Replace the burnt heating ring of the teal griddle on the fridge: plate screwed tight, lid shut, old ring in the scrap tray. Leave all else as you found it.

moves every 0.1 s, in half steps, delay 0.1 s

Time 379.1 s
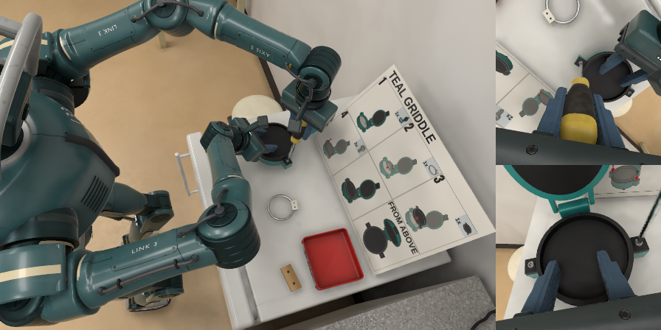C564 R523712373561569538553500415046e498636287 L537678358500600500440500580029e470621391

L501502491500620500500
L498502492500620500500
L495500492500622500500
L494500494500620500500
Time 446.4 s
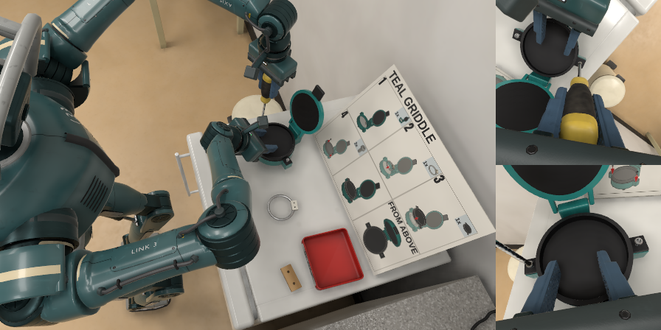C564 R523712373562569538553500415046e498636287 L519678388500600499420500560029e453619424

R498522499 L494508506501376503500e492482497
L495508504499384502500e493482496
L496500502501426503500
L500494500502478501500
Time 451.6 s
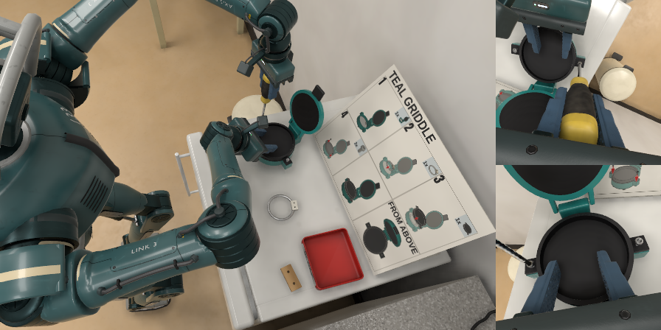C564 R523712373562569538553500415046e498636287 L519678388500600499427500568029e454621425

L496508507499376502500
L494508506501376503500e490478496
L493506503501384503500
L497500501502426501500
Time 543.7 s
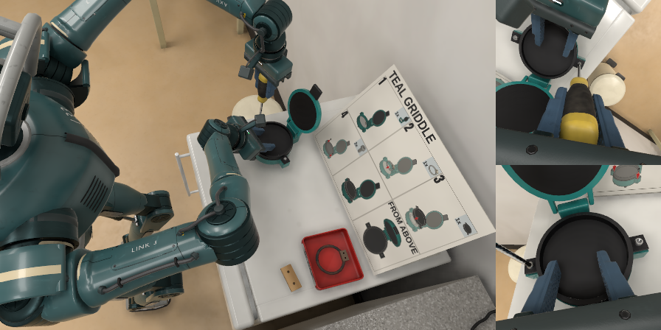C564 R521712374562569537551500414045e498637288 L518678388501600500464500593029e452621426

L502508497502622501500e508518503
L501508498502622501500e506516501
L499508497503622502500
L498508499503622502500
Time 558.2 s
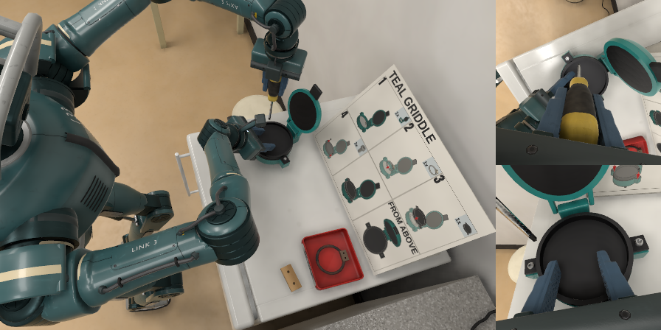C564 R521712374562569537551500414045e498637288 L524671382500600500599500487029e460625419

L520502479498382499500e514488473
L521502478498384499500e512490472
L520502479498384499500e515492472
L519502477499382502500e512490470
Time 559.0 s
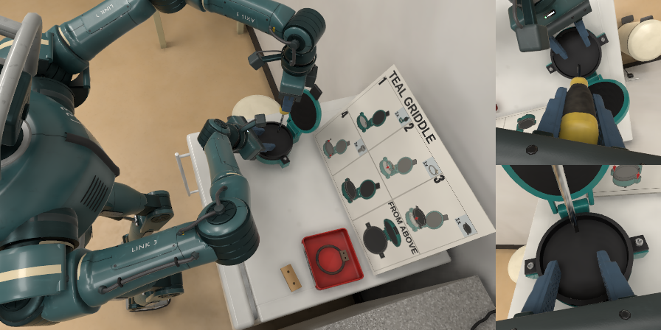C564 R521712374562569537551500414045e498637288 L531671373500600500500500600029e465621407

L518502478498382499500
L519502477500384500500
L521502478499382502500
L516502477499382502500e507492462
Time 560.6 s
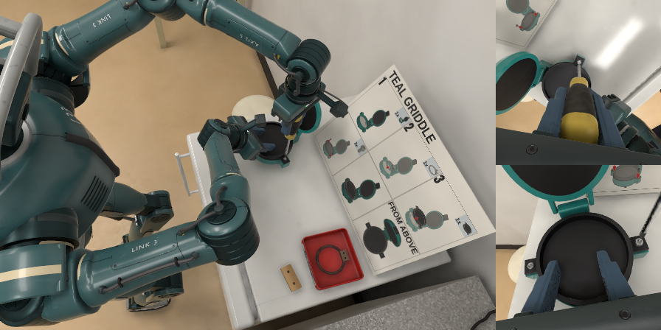C564 R521712374562569537551500414045e498637288 L532675359500600500427500432029e466615395

L503508502500508500500
L503514502500516500500
L503516502
L503512502
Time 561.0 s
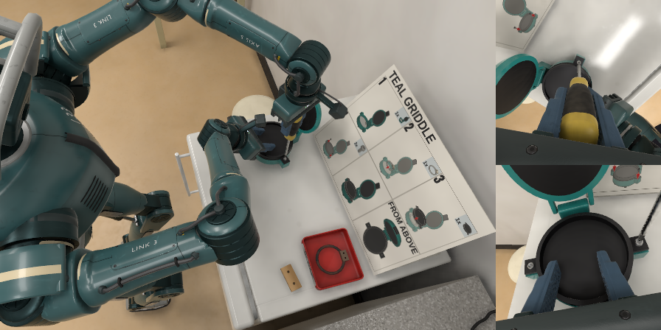C564 R521712374562569537551500414045e498637288 L532676359500600500422500437029e467616396

L503512502
L502512501500508500500
L502510504500548500500
L507510504500592500500
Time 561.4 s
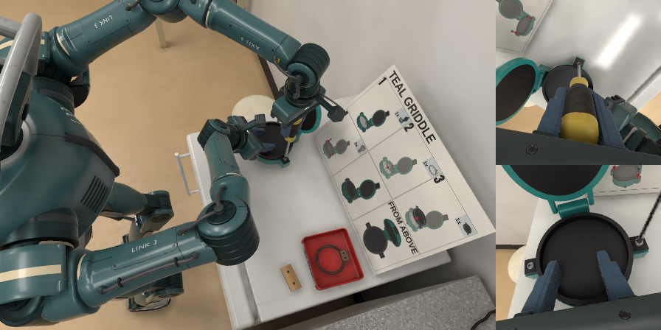C564 R521712374562569537551500414045e498637288 L532678359501600500415500448029e467617397

L509510505502614501500
L508508503502618501500
L508508503502620501500
L507510500502620501500e507516497
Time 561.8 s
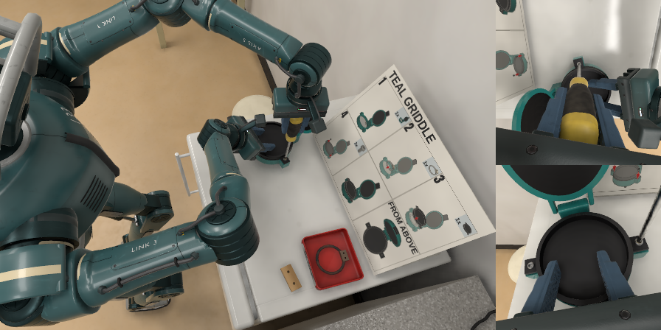C564 R521712374562569537551500414045e498637288 L534678360500600499402500518029e469621398

L507510500503620499500e507512497
L506510499503620499500e507512497
L506510499502620501500
L504510498502620501500
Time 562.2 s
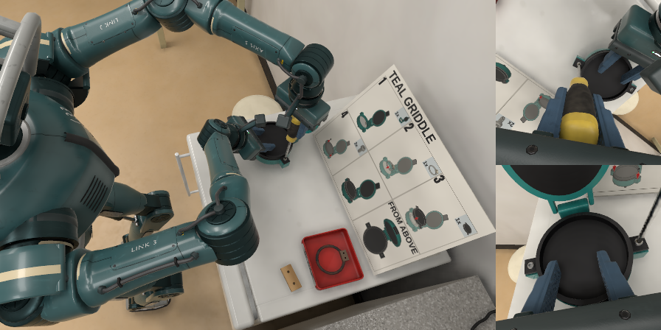C564 R521712374562569537551500414045e498637288 L535678359500600499449501586029e470624397

L502510497503620499500
L502510497503620499500
L502510497502620501500
L499510497502620501500
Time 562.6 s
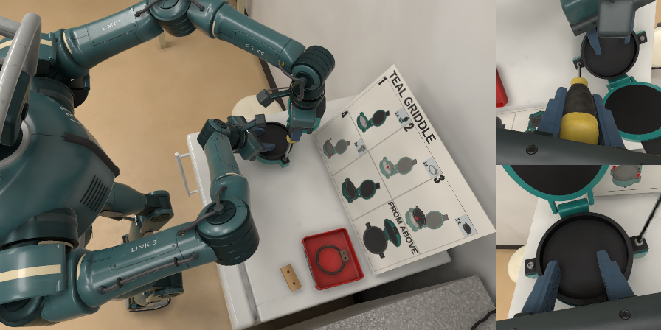C564 R521712374562569537551500414045e498637288 L535678358500600499532501595029e471626397

L499510497503620499500
L498510499503622499500
L497510501503622499500
L496510502501620498500
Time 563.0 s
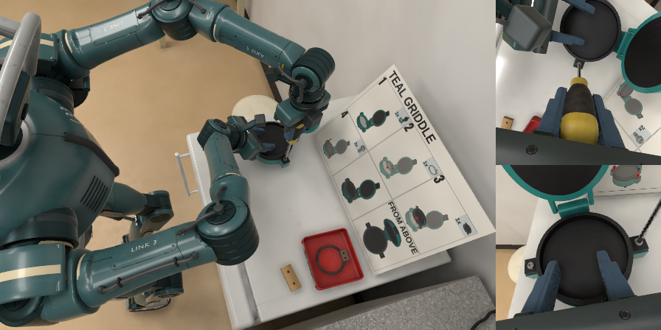C564 R521712373562569537551500414045e498637288 L534678357500600499593500537029e471628398

L496510502501620498500
L498510503503620499500e499504506
L498510503503620499500
L497510505502620501500
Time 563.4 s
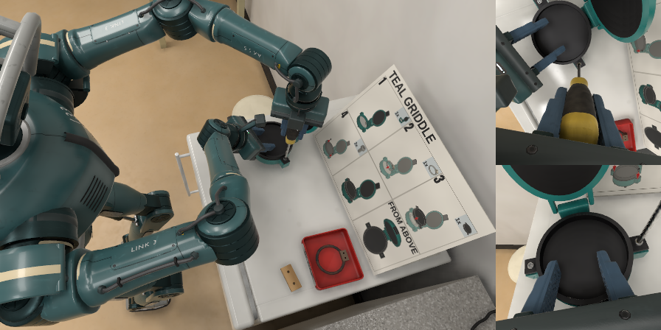C564 R521712374562569537551500414045e498637288 L533678357500600499584499445029e471629400

L499510506500620500500
L499510506500612500500
L501510506500572500500
L502510504502530501500
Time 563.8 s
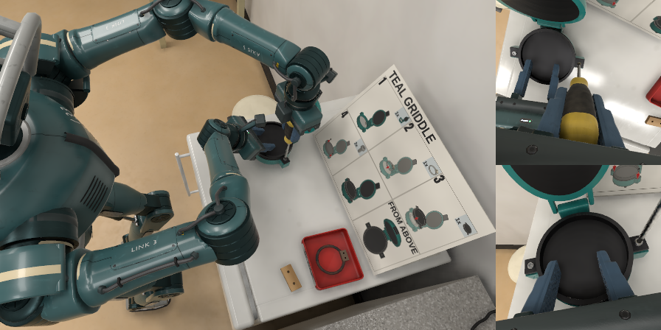C564 R521712374562569537551500414045e498637288 L532678358500600499529499404029e471631401

hold
L502510501
hold
L502500501
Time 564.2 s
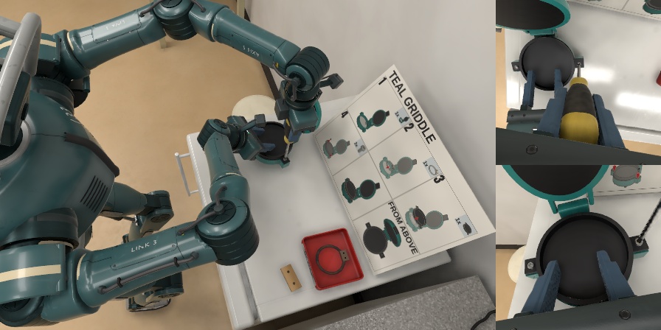C564 R521712374562569537551500414045e498637288 L532678358500600500523500403029e471631401

L503492502500490500500
L503490499500450500500
L504494498499408502500
L505500496499386502500
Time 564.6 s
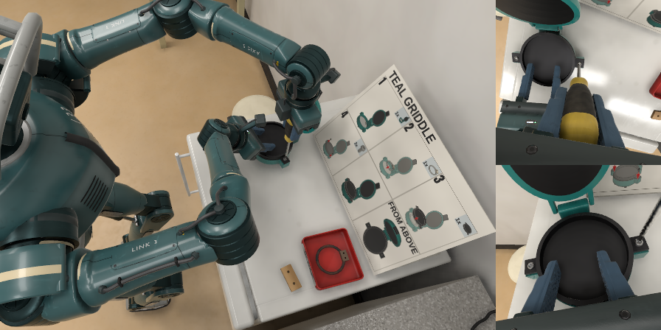C564 R521712374562569537551500414045e498637288 L532676357500600500554500416029e471630400

L509502496499382502500e500488488
L509502496499380502500
L508500498500380500500
L508500503500380500500
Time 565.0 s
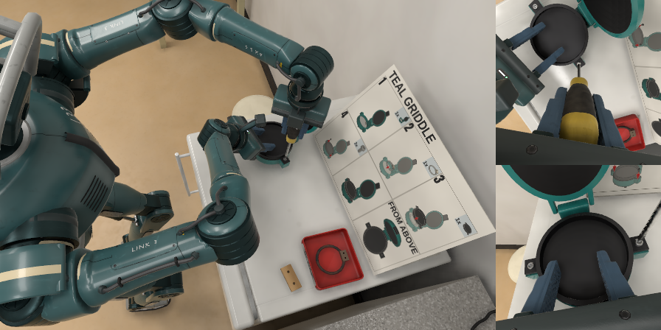C564 R521712374562569537551500414045e498637288 L533676357500600500599500486029e471628398

L508500503500380500500
L508502503499378502500
L507502504499380502500
L506502506499380502500
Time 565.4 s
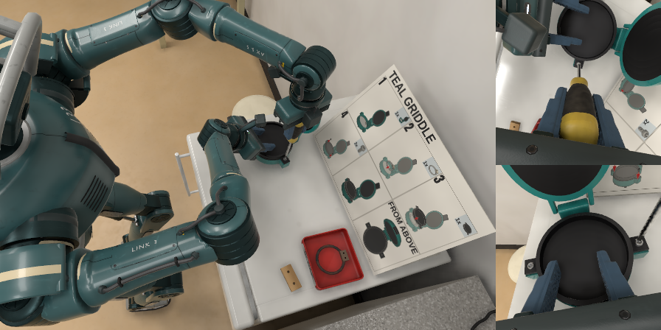C564 R521712374562569537551500414045e498637288 L535676357500600500574501567029e471627397

L506502506500380500500e496486495
L505500508500378500500
L502500508499380502500
L502500508499380502500
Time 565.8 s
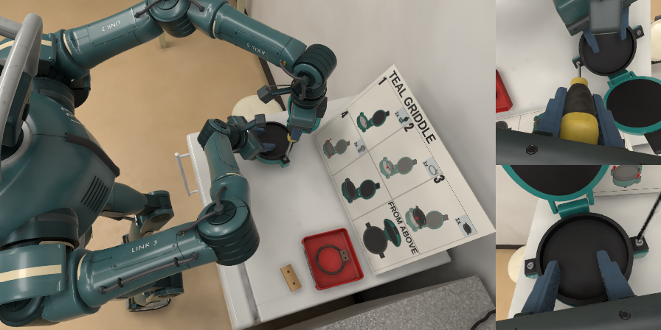C564 R521712374562569537551500414045e498637288 L535676358500600499497501600029e470624396

L500502507499380502500
L497502505499380502500
L496502507501380503500
L495500504501380503500
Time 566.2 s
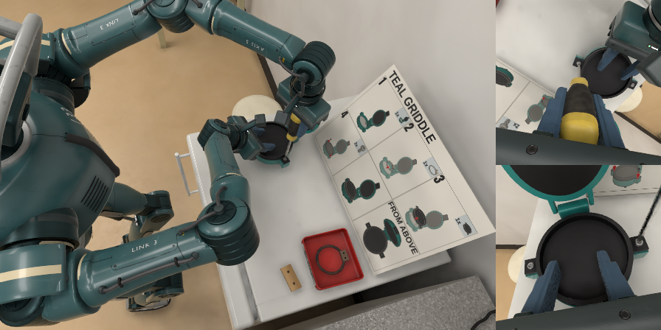C564 R521712374562569537551500414045e498637288 L534676360500600499422500562029e469622397

L496500502500378500500e492476497
L496502500500378500500
L496502500499388502500
L498504499499428502500
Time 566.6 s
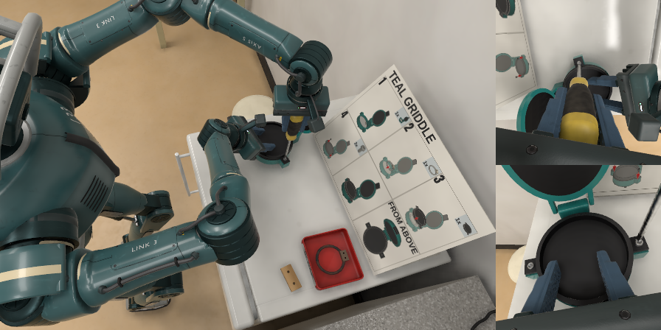C564 R521712374562569537551500414045e498637288 L533677360500600500402500482029e467618397

L502504501
L502510501
L502514501500500500500
hold
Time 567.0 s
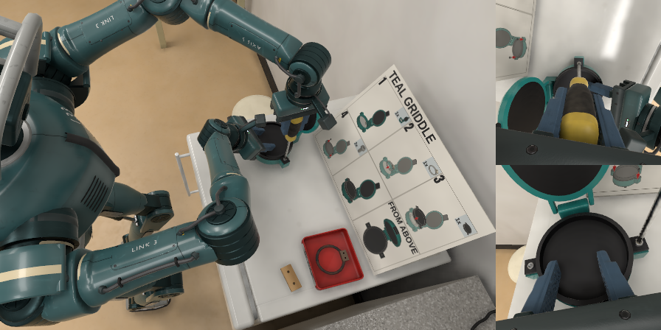C564 R521712374562569537551500414045e498637288 L533678360500600500405500470029e467618397

hold
L502506501
hold
L503506502502508501500
L505508503502548501500
L507508504500592500500
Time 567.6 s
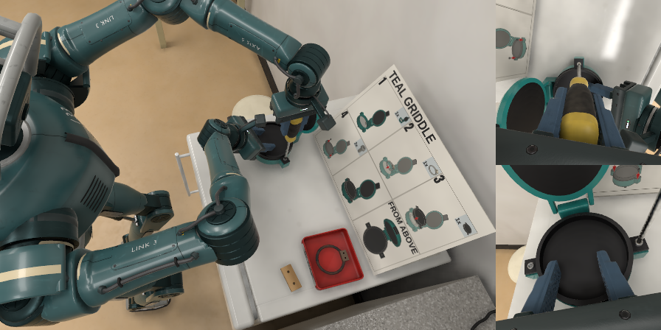C564 R521712374562569537551500414045e498637288 L533678360500600500403500475029e468619397

L508508503500616500500
L509508501502622501500
L508508498503622499500
L507510500503622499500
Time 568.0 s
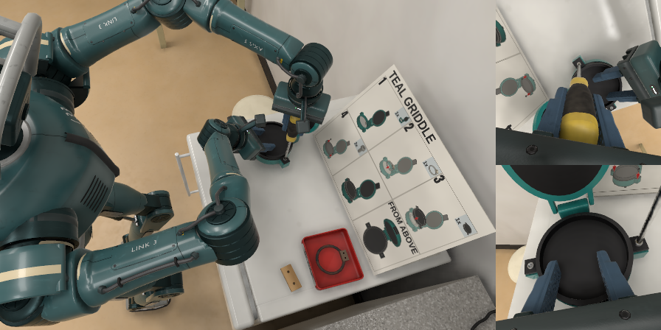C564 R521712374562569537551500414045e498637288 L534678359500600499415500553029e469623397

L506510499500622500500
L506510499502622501500
L505510496503622499500
L502510497503622499500
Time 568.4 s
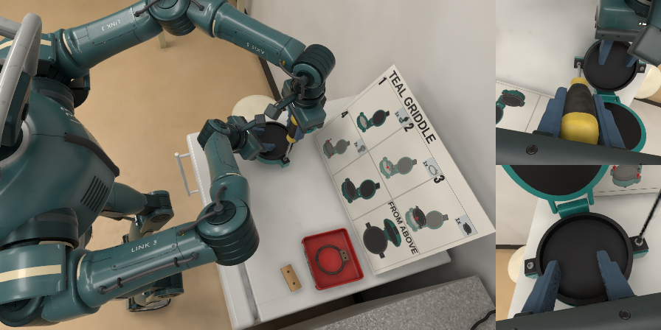C564 R521712373562569537551500414045e498637288 L535678358500600499486501599029e470626397

L502510497502622501500e501508498
L499510497502622501500e499506502
L499510497503622499500
L498510499501622498500
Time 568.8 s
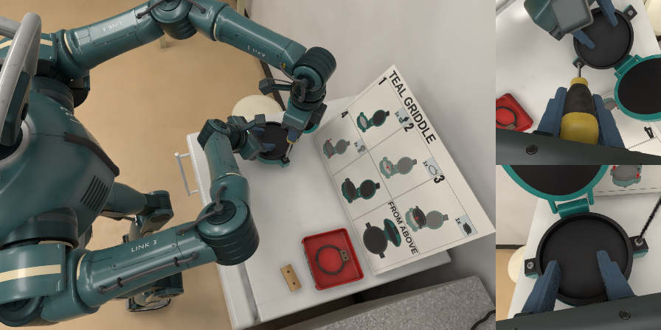C564 R521712373562569537551500414045e498637288 L534678357500600500574500567029e471627397

L497510501500622500500
L497510501500622500500
L496510502503624499500
L496510502503624499500
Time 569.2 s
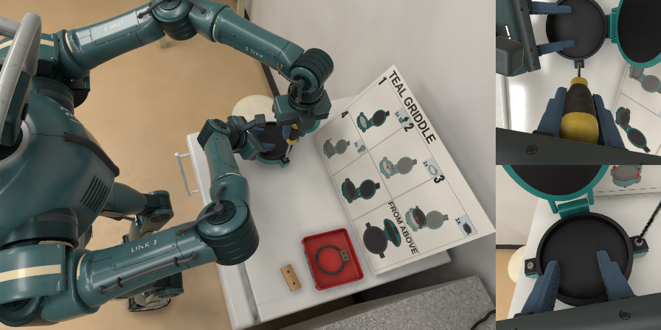C564 R521712374562569537551500414045e498637288 L533678356500600499600500498029e471629398

L497510505500622500500
L497510508500622500500
L497510508500622500500
L500508507502614501500
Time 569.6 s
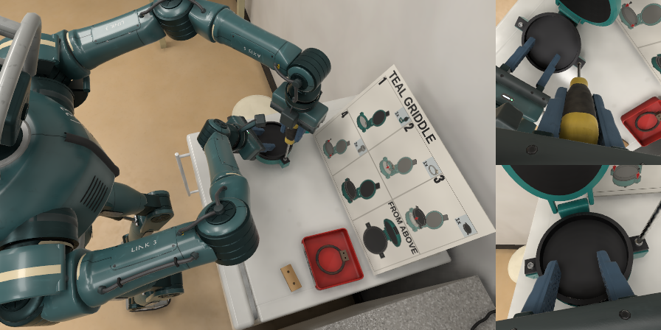C564 R521712374562569537551500414045e498637288 L532678357500600499554499416029e471631401

L501502506502574501500
L502496504500522500500
L502494501500458500500e497484498
L504494498500408500500
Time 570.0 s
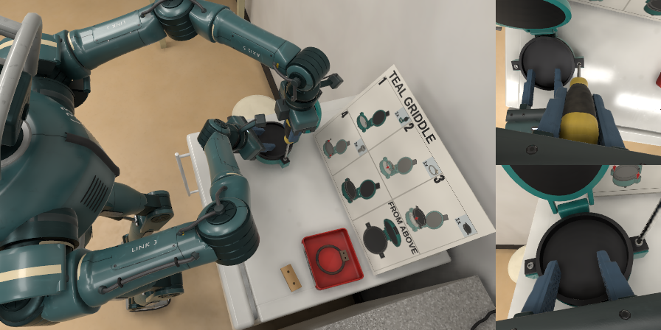C564 R521712374562569537551500414045e498637288 L532678358500600499529499404029e470630401

L508498495500384500500
L509502496499380502500
L508502498499380502500
L508500498499380502500
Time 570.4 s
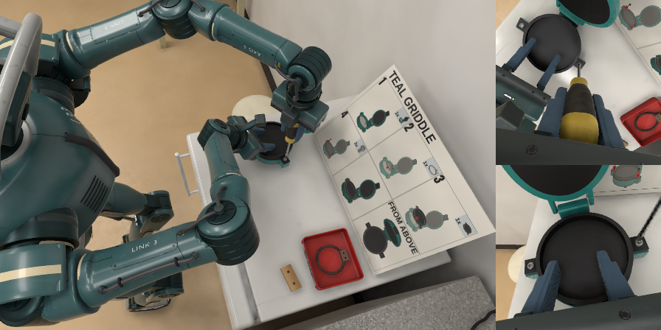C564 R521712374562569537551500414045e498637288 L533677357500600500590500456029e471628398

L509500501500380500500
L508502503500380500500
L507502504500380500500
L507502504499380502500
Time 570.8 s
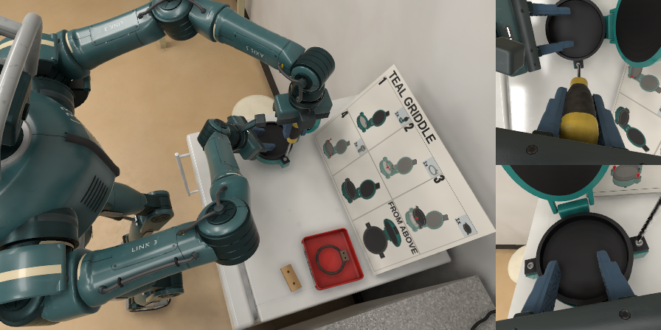C564 R521712374562569537551500414045e498637288 L534677357500600500592500540029e471627397

L507500504499380502500e497488493
L506502506500380500500e499486494
L505500508500380500500e496486500
L502502508499380502500
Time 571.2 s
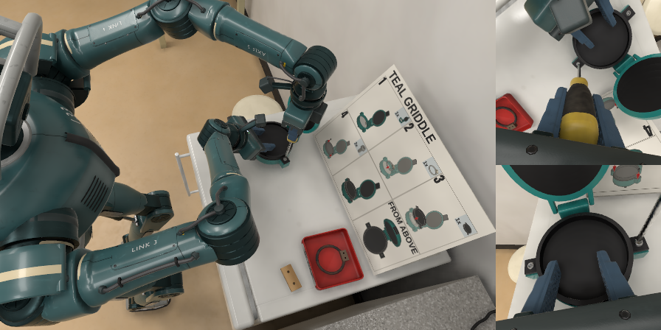C564 R521712374562569537551500414045e498637288 L535677358500600500519500598029e470625396

L501500510499378502500
L500500507500378500500
L499500506500380500500
L497502505499380502500
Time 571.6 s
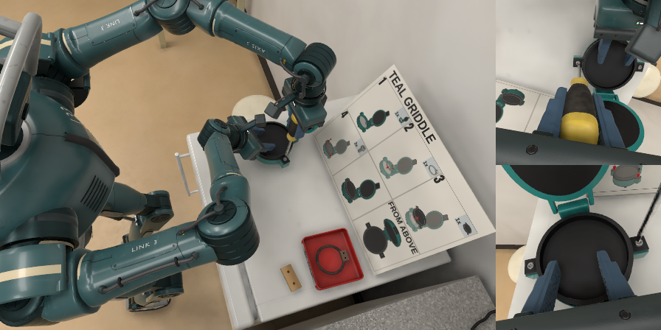C564 R521712374562569537551500414045e498637288 L535677359500600500445500584029e469623397

L495502504499380502500
L496502502499380502500e492480497
L496502500499380502500
L496500500499388502500
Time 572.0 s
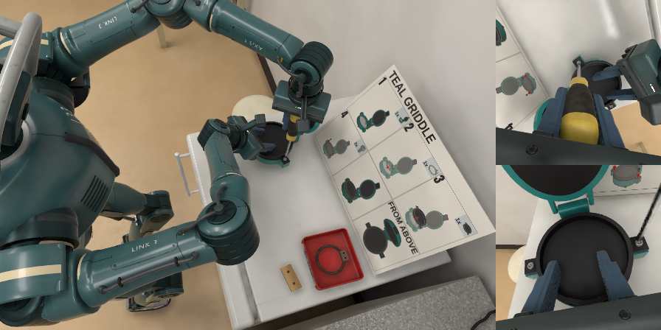C564 R521712374562569537551500414045e498637288 L534677360500600500401500513029e468619397

L497502501499428502500
L500504500499472502500
L502512501
L502514501500500500500
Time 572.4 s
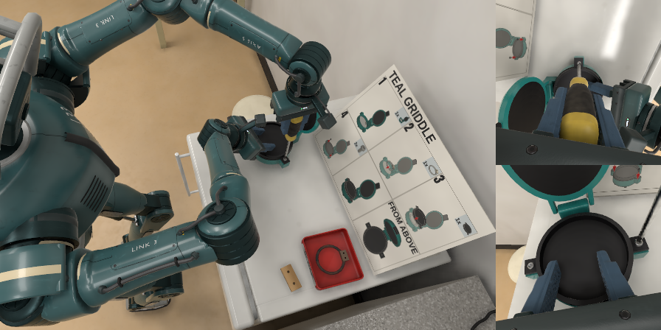C564 R521712374562569537551500414045e498637288 L533678360500600499405500470029e468618397

L502512501
hold
hold
hold
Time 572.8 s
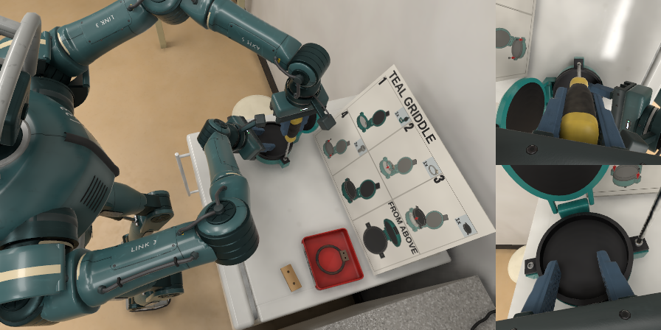C564 R521712374562569537551500414045e498637288 L533678360500600499405500470029e467618397

L505510503502548501500
L508510503502596501500
L508510503502620501500
L509510501501622498500
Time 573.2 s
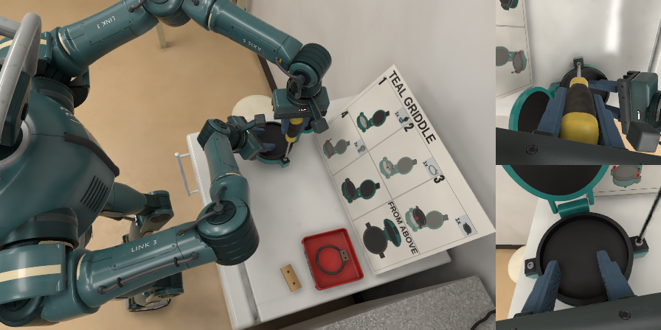C564 R521712374562569537551500414045e498637288 L534678360500600499401500512029e469621397

L507510500500622500500
L507510500500622500500
L507510497503622499500
L505510496503622499500
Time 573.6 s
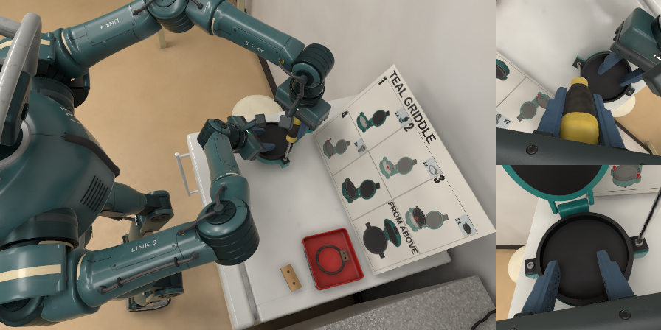C564 R521712374562569537551500414045e498637288 L535678359500600499445501584029e470624397

L505510496503622499500
L502510497500624500500
L502510497500624500500e500506500
R498522499 L499510497500622500500e502506501
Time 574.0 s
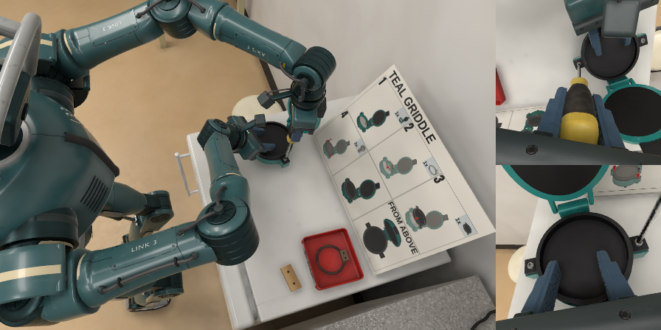C564 R521712374562569537551500414045e498637288 L535678358500600499539501592029e471626397

L499510497503622499500
L498510499503622499500
L497510501500622500500
L496510502500622500500
